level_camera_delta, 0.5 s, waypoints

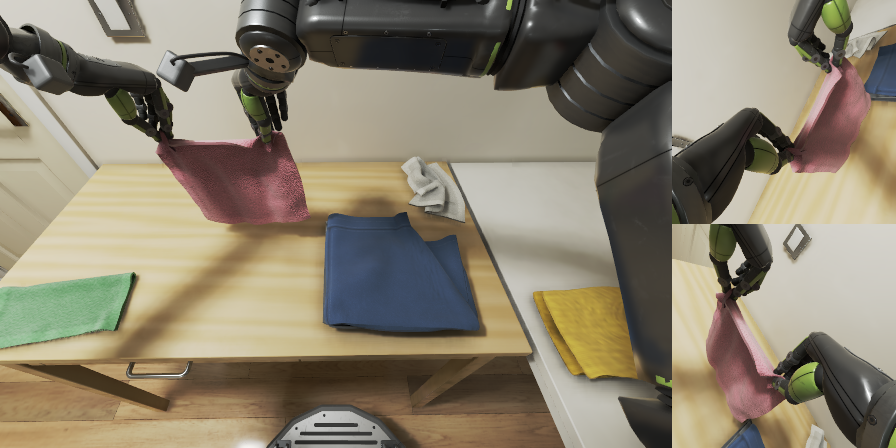R -123 251 428, 0 99 17, -51 -15 85, 0, tips 17 33 124, 22 48 125, 2 47 125, -13 47 122, -27 49 109. L -298 253 430, 0 99 17, -58 14 -80, 0, tips 14 -38 125, 22 -51 126, 6 -52 127, -12 -47 122, -28 -49 109. Base. Head 0 49. Camera 1345, 0 75 66, 100 0 0

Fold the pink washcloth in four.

R500501500500500500500t503534484i496480489m503490494l500500500 L500501500500500500500t506463481i496523489m499513493r500499500 B500500500 E500500
